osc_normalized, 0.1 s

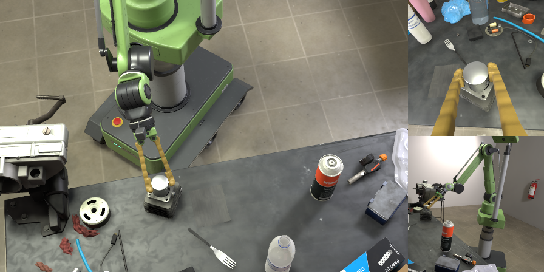R 589 464 920, 46 62 -64, 81 -59 1, 45. Camera 1082 990 2437, -39 -29 -87, -57 82 -2

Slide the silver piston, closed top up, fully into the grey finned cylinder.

[0.001, 0.001, -0.037, 0.000, 0.000, 0.000, 0.24]
